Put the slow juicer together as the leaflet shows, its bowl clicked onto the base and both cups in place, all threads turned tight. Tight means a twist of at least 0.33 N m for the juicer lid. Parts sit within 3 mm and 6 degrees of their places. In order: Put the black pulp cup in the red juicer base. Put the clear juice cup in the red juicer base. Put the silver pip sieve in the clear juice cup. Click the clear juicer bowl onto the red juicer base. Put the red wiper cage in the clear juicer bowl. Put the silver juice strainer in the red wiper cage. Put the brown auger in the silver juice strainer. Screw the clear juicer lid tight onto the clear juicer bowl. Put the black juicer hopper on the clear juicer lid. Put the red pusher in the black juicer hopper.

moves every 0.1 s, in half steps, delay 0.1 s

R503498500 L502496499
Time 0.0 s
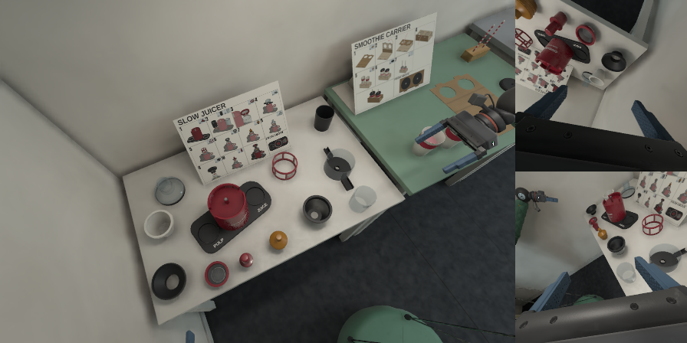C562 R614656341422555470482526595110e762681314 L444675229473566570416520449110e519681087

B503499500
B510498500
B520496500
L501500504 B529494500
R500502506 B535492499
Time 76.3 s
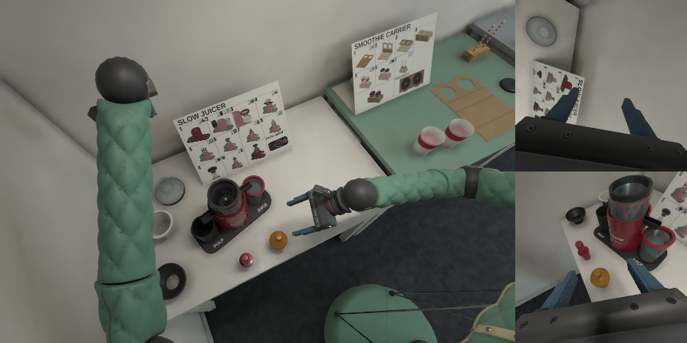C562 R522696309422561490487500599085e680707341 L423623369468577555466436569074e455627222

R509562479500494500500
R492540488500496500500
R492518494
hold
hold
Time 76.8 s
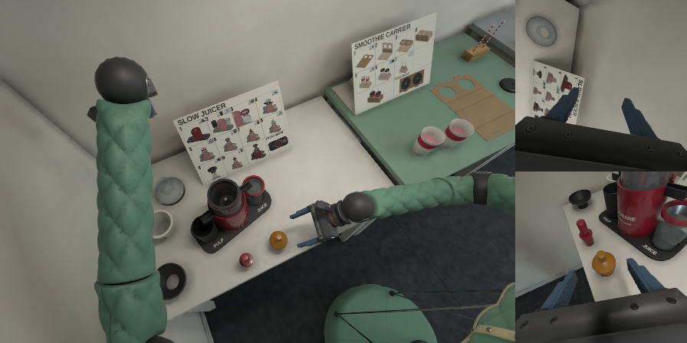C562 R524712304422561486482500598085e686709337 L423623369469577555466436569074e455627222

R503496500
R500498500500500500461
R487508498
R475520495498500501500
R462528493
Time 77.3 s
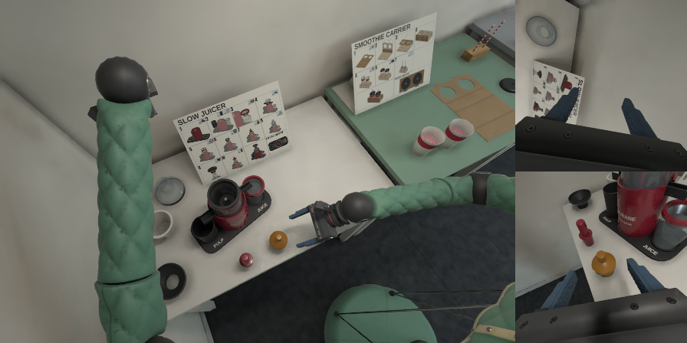C562 R523713304422562486482500598077e685709337 L423623369468577555466436569074e455627222

R459530493e458504494
R461528491
R467526492
R475522493
R483512496
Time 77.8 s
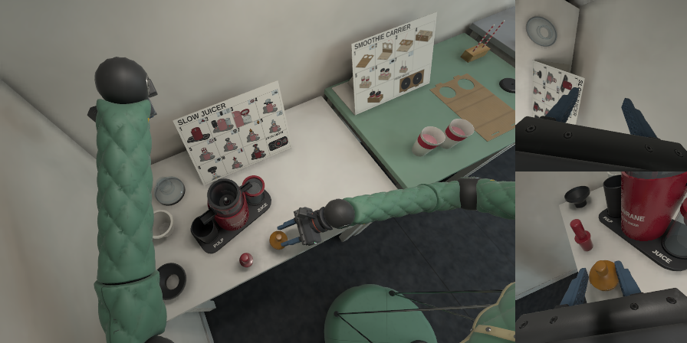C562 R512721302422561485482500598046e677712333 L423623369468577555466436569074e455627222

R493504498
hold
R503498500
R503498500500500500471
hold
hold
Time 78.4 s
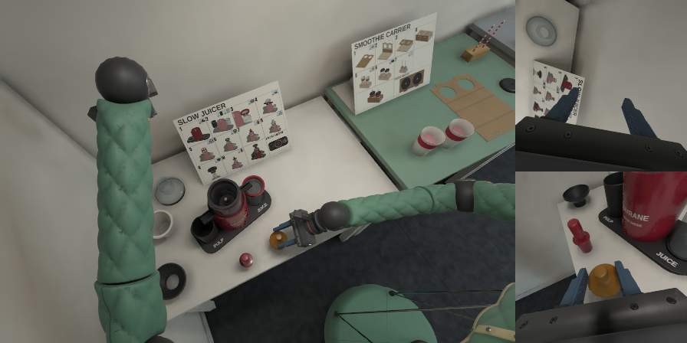C562 R509723302422561485482500598046e674712332 L423623369468577555466436569074e455627222

hold
hold
hold
R503474500500500500494
R501448502
R491422505
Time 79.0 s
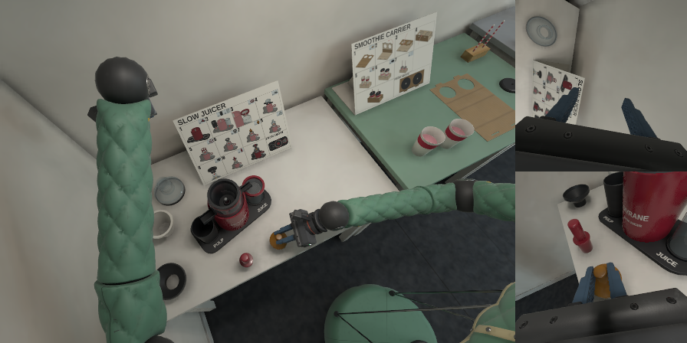C562 R509722302422561485482500598021e674712333 L423623369468577555466436569074e455627222

R484406509500498500500
R478398514
R474398519e440462541
R473398518501498502500
R472398516
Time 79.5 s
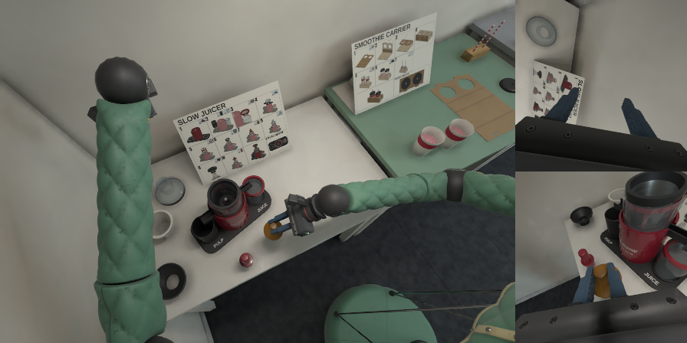C562 R504697306423562485481500598021e662705341 L423623369468577555466436569074e455627222

R473396518498498501500
R474400519
R466402522
R457408527501498502500
R442426537
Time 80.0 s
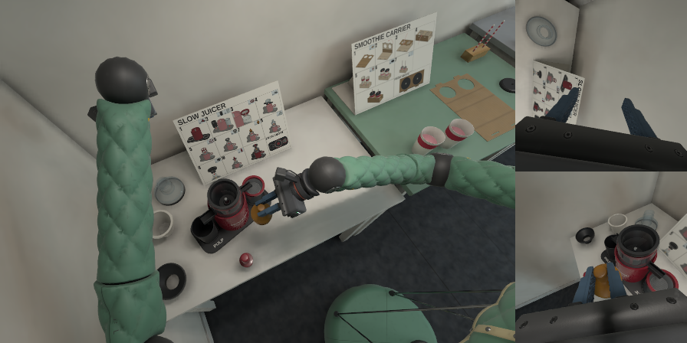C562 R495671311423561483479501598021e646694350 L423623369468577555466436569074e455627222

R431450546
R421472552
R420494554500498500500
R427514550
R442530543
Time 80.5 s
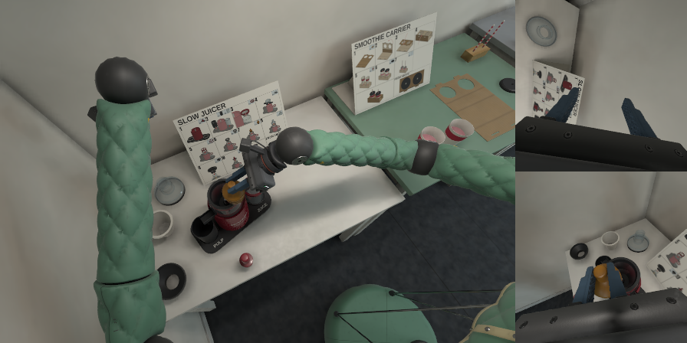C562 R474660324423561482477501597021e628681354 L423623369468577555466436569074e455627222

R467548523
R489560509
R501562502
R504548499
R504526499
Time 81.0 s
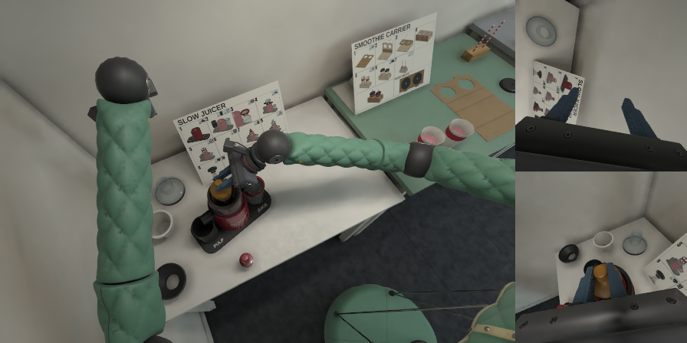C562 R465673330423561482477500597021e626683351 L423623369468577555466436569074e455627222

hold
hold
hold
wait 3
R506496500
hold
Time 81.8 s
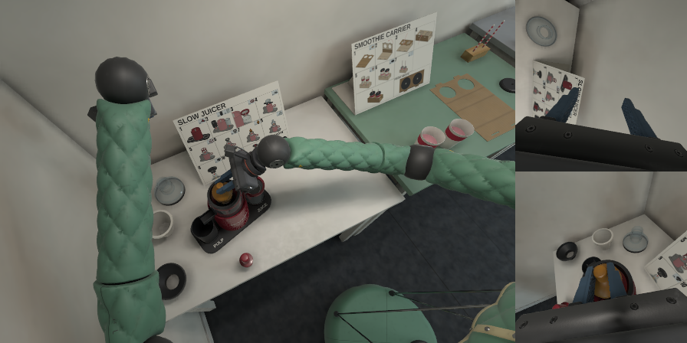C562 R465677330423561482477500597021e627684350 L423623369468577555466436569074e455627222

hold
hold
R503500497500500497500
R502504499501500492500
R500508497504500486500
R500512497504500483500
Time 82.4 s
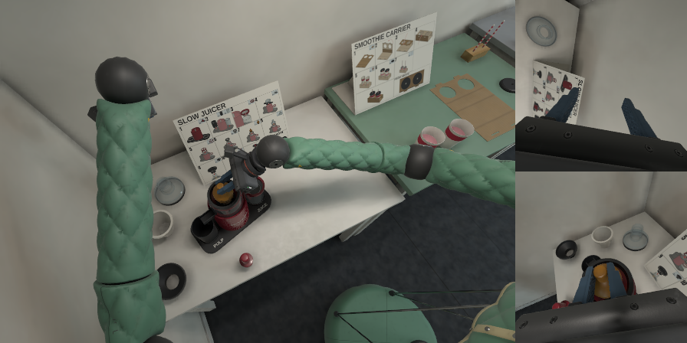C562 R465678330425564482478501597021e626684351 L423623369468577555466436569074e455627222

R500510500501500486500
R502508499502500490500e476492494
R503508497502500496500
R504518499
R504530499
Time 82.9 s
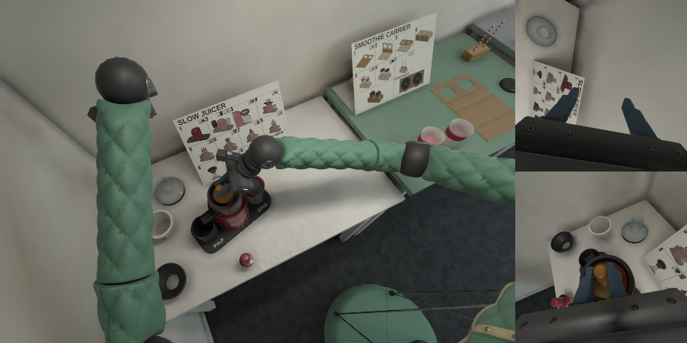C562 R465681329432571484478500597021e622681351 L423623369468577555466436569074e455627222

R503540500
R502552499
R499558498
R499566498
R496572498
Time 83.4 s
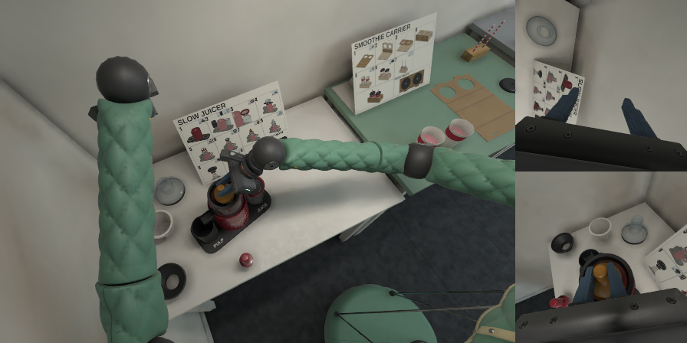C562 R466681330429569484478500597021e623682351 L423623369468577556466436569074e455627222

R498500501500500500500 L498502501
hold
hold
R507500496
hold
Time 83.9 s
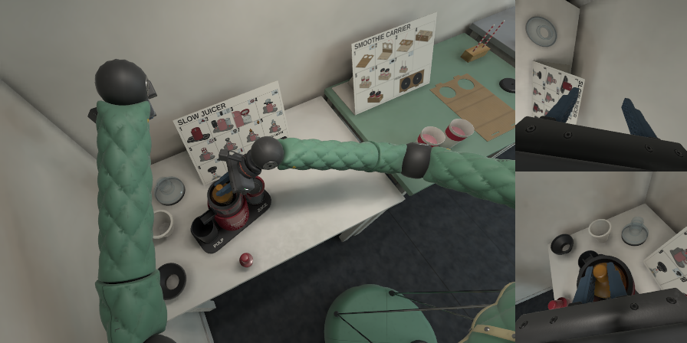C562 R464683330429569483477501597021e623682351 L421625370469577555466437569074e455628222

hold
R511482501501500504500
R508478501498500507500
R507476499499500511500
R510480499499500514500
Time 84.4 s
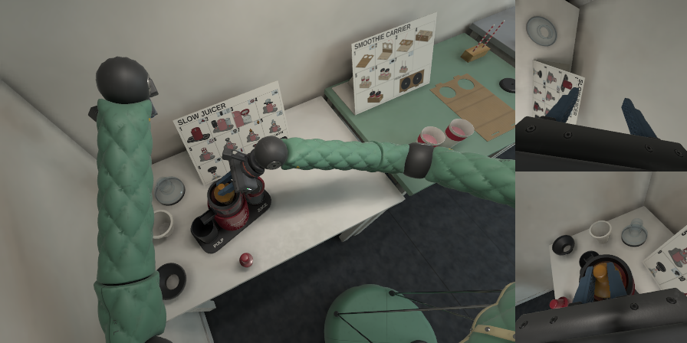C562 R466680330427566484478500597021e626683351 L423623369468577556466436569074e455627222

R510484499499500511500
hold
hold
hold
hold
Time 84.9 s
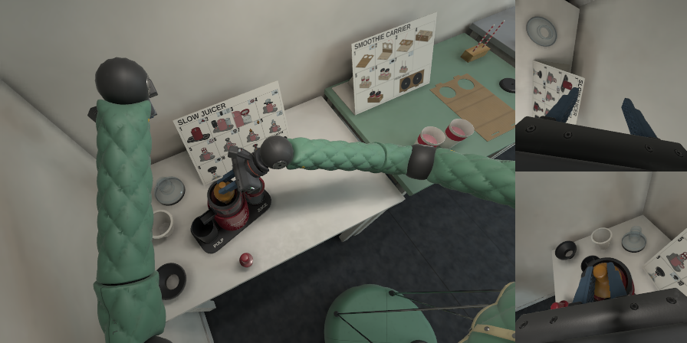C562 R467677330423561483478498597021e628685351 L423623369468577555466436569074e455627222

hold
R499496498498500501500
R494498500496500501500
R496506498
R500514500
R503518500
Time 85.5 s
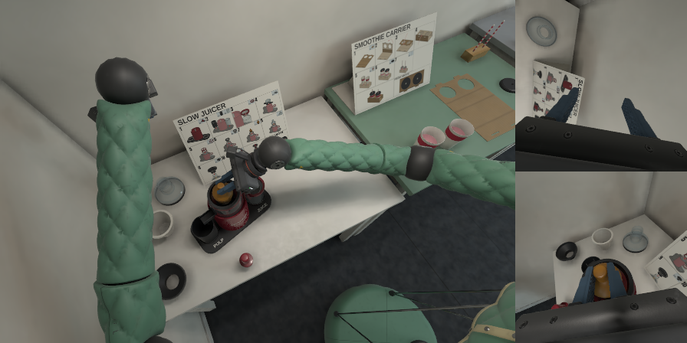C562 R465679330422561482478500597021e628685350 L423624369468577555466436569074e455627222

R506520500
R504520499
R504522499
R502518499 L503496500
R502514499
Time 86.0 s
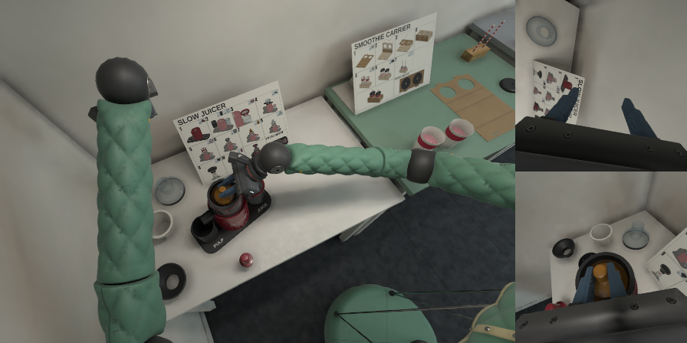C562 R466685330422561482478500597021e629688349 L423623369468577555466436569074e455627222

R502506499
hold
hold
R503498497
R503500497
hold
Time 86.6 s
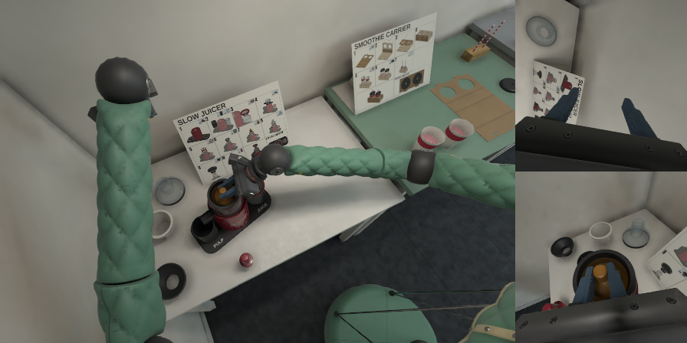C562 R466687330423561482478500597021e630688348 L423623369468577555466436569074e455627222

hold
R502502499499500498513
hold
hold
hold
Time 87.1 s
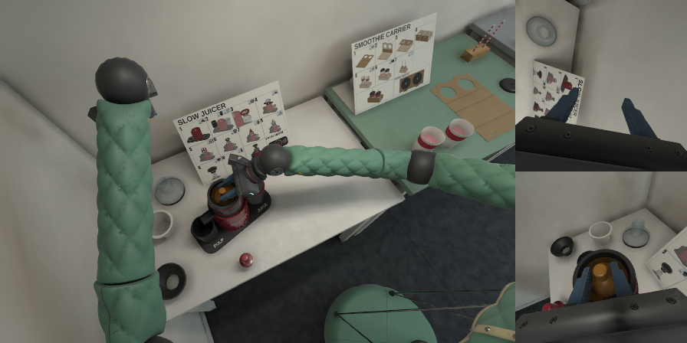C562 R465688330423561482478500597034e630688348 L423624369468577555466436569074e455627222

R513488502 L503508497497500500506
R531474505 L498530494492502497500
R549460511 L489558491486504493500
R560450514 L481584487482506492500
R565446520499502498500 L478598484479506491500
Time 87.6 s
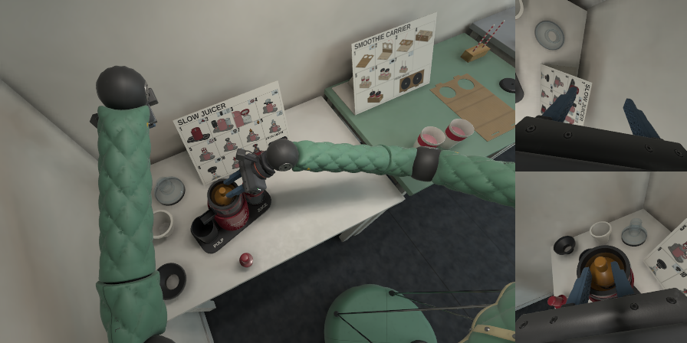C562 R473682332423561482478500598034e634688351 L420634368472582550465443575080e455628222

R567446529498506494500 L477600483478504490500
R571444539498510489500e528480529 L477600483478504490500
R574442549497514484500e526474533 L477602483478506490500
R578446557496518483500 L477602480478506490500
R581452560496518483500 L479600481478506490500
